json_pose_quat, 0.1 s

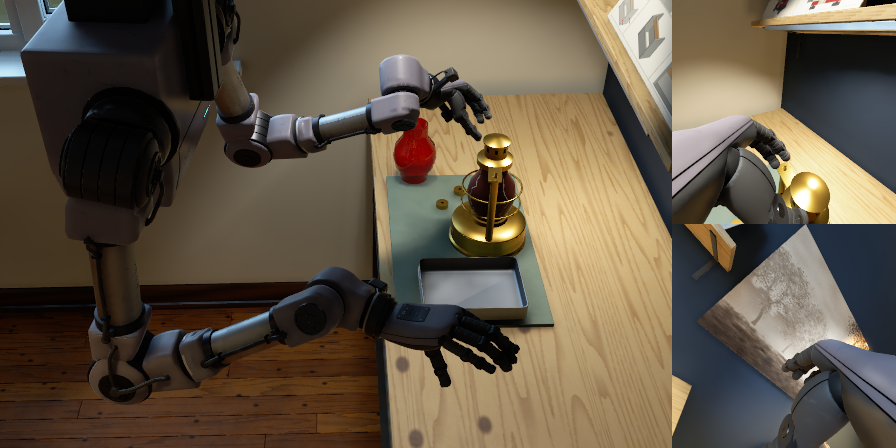R 505 -221 301, 65 -25 -72, 72 -12 69, 96, tips 15 -12 123, 26 105 124, 5 106 125, -16 106 122, -40 102 103. L 518 436 284, 63 -12 -77, -19 -98 0, 56, tips 15 -11 124, 24 -82 126, 5 -82 125, -11 -40 66, -27 -38 59. Base. Camera 430 -1086 1230, -10 78 -62, 99 11 -2
{"right": {"position": [0.505, -0.221, 0.301], "rotation": [0.324, 0.725, 0.578, 0.188], "gripper": 0.096, "thumb": [0.015, -0.012, 0.123], "index": [0.026, 0.105, 0.124], "middle": [0.005, 0.106, 0.125], "ring": [-0.016, 0.106, 0.122], "little": [-0.040, 0.102, 0.103]}, "left": {"position": [0.518, 0.436, 0.284], "rotation": [0.033, 0.935, -0.090, 0.341], "gripper": 0.056, "thumb": [0.015, -0.011, 0.124], "index": [0.024, -0.082, 0.126], "middle": [0.005, -0.082, 0.125], "ring": [-0.011, -0.040, 0.066], "little": [-0.027, -0.038, 0.059]}, "base": [0.000, 0.000, 0.000]}

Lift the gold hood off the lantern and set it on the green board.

{"left": {"position": [0.526, 0.435, 0.274], "rotation": [0.033, 0.935, -0.091, 0.341], "thumb": [0.015, -0.012, 0.124], "middle": [0.005, -0.083, 0.125]}}
